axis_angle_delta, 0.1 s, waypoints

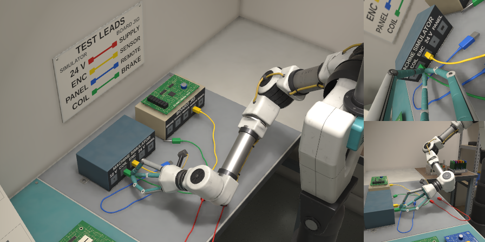R 580 43 43, 88 0 -47, -47 0 -88, 0, tips 0 -7 197, 4 4 200, -4 4 200. Base. Camera -284 1001 1407, 44 -61 -66, -81 -59 1

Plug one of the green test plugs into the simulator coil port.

position: 1.4 -0.4 0.4; rotation: -0.11 0.74 -0.66 0.7; gripper: 5.1; thumb: 0.0 2.5 -1.2; index: -4.0 -2.5 -2.5; middle: 3.8 -2.3 -2.4
base: 0.0 0.0 0.0
